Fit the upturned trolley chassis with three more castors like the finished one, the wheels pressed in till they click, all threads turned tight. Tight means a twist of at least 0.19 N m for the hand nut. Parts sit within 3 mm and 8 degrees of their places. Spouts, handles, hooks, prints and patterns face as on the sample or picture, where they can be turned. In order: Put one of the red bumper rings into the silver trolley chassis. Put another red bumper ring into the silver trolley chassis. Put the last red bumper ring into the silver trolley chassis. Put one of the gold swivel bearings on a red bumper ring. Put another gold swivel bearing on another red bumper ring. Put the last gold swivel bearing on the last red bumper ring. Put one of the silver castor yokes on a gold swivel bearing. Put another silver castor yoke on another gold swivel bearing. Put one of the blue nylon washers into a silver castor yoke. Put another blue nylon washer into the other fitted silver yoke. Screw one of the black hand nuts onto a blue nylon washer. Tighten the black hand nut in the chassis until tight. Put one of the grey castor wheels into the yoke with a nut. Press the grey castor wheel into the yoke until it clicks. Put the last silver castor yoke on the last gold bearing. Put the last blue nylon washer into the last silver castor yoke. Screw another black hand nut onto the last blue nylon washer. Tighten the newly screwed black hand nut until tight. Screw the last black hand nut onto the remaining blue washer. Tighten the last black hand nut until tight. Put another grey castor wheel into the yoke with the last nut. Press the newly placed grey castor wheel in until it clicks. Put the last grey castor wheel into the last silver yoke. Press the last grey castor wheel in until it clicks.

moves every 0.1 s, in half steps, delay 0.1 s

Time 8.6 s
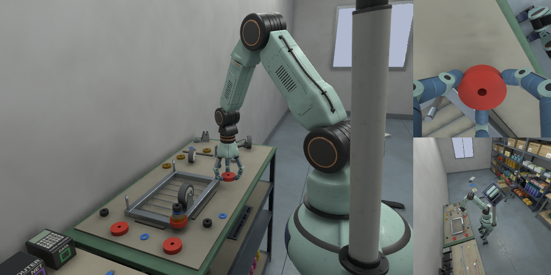C520 R516632505500600500501500400052t500466646i530517646m470517646e542498462

R459414532
R458418534
R465434527
R475452520
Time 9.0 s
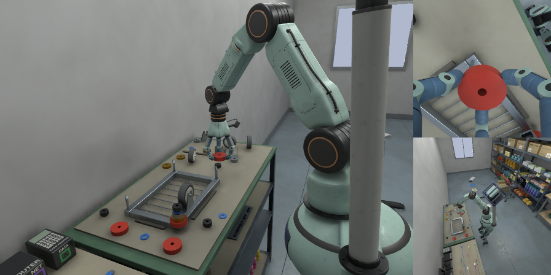C520 R507613511500600500501500400052t500466646i530517646m470517646e544494457

R487474512
hold
hold
hold
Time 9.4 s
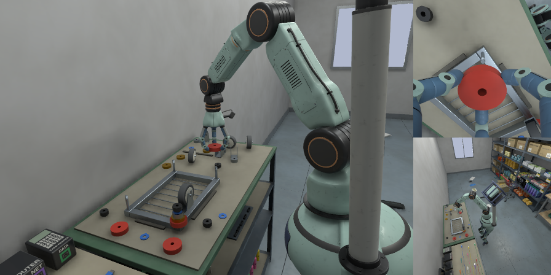C520 R504606514500600500501500400052t500466646i530517646m470517646e544494456

hold
hold
R500516500
R501532499
R501544499
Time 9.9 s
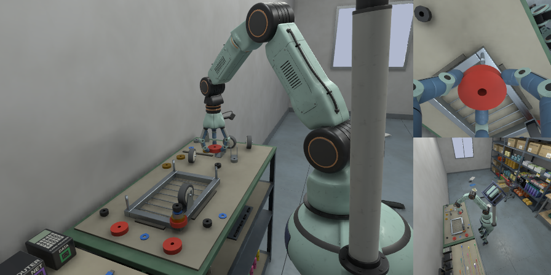C520 R504608514500600500501500400052t500466646i530517646m470517646e544494457

R501550499501500499500
R503552500
R501552499
R501542499
